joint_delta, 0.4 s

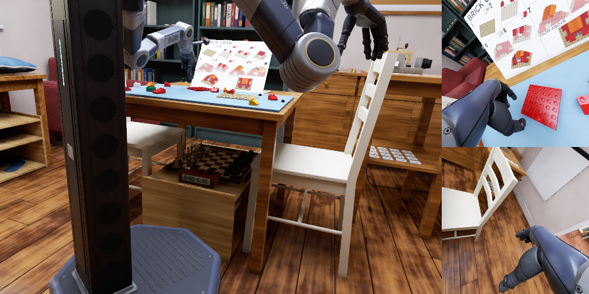R joints 60 47 -44 114 32 -106 21, 464 -343 930, 0 0 -100, 97 -26 0, 96, tips 15 -12 123, 21 106 124, 4 106 125, -13 107 122, -28 104 102. L joints 59 44 -42 75 13 -75 27, 535 522 793, 0 0 -100, -73 -69 0, 29, tips 15 -16 124, 15 -78 125, 6 -43 74, -10 -40 66, -21 -39 59. Torso joints 497. Base. Camera -354 -759 912, 63 72 -30, 76 -64 5

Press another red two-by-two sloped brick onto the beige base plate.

R500501500500500500500500 L564550541388541557426501t500500500m500500500r500500500l500500500 B500500500
